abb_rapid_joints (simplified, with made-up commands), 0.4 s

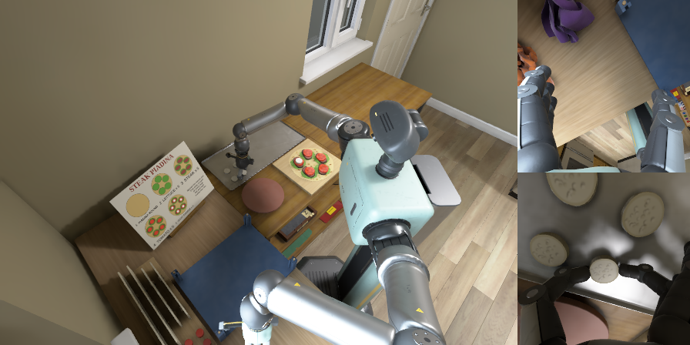R joints 72 62 -94 80 -70 -6 -143, 506 -467 4, -1 -2 -100, -32 -95 2, 33, tips 0 -25 128, 23 98 133, 0 25 130, -23 98 133. L joints -24 130 25 118 -67 29 -129, 450 368 295, 0 0 -100, 0 -100 0, 126, tips 0 76 145, 23 -74 147, 0 -74 147, -23 -74 147. Torso joints 805. Base. Camera 457 543 1216, -2 -64 -77, -100 3 1
T_ROB_R: MoveAbsJ [72.1,61.8,-94.0,80.4,-69.6,-6.1,-143.3], v10, fine, tool0;
T_ROB_R: g_MoveTo 32.9;
T_ROB_R: Set_thumb [0.0,-25.3,128.0];
T_ROB_R: Set_index [23.0,98.2,132.5];
T_ROB_R: Set_middle [0.0,25.4,130.2];
T_ROB_R: Set_ring [-23.0,98.2,132.8];
T_ROB_L: MoveAbsJ [-24.4,130.1,24.5,117.6,-66.5,28.7,-129.1], v10, fine, tool0;
T_ROB_L: g_MoveTo 126.1;
T_ROB_L: Set_thumb [0.0,75.7,144.9];
T_ROB_L: Set_index [23.0,-74.1,146.5];
T_ROB_L: Set_middle [0.0,-74.1,146.5];
T_ROB_L: Set_ring [-23.0,-74.1,146.5];
Set_torso [804.5];
Set_base [0.0,0.0,0.0];

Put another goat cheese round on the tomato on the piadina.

T_ROB_R: MoveAbsJ [72.5,62.2,-93.9,81.0,-70.3,-6.2,-143.0], v10, fine, tool0;
T_ROB_R: g_MoveTo 31.1;
T_ROB_R: Set_thumb [0.0,-25.5,128.7];
T_ROB_R: Set_index [23.0,95.2,134.5];
T_ROB_R: Set_middle [0.0,23.5,129.9];
T_ROB_R: Set_ring [-23.0,95.2,134.8];
T_ROB_L: MoveAbsJ [-24.3,130.1,24.5,117.6,-66.6,28.7,-129.1], v10, fine, tool0;
Set_base [-0.1,0.0,0.0];
